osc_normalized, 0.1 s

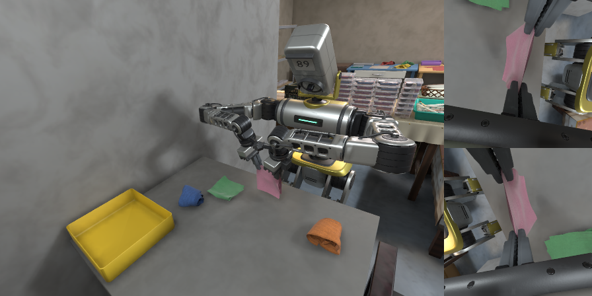R 289 -117 137, -24 22 -95, 95 -14 -28, 3. L 304 -20 137, -29 -16 -94, -95 13 27, 3. Base. Camera 943 330 637, -63 -63 -45, -68 73 -8

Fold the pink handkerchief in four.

[-0.043, -0.016, -0.005, 0.009, 0.032, 0.043, 0.94, -0.059, -0.013, -0.004, 0.006, 0.012, 0.048, 0.92, 0.000, 0.000, 0.000]
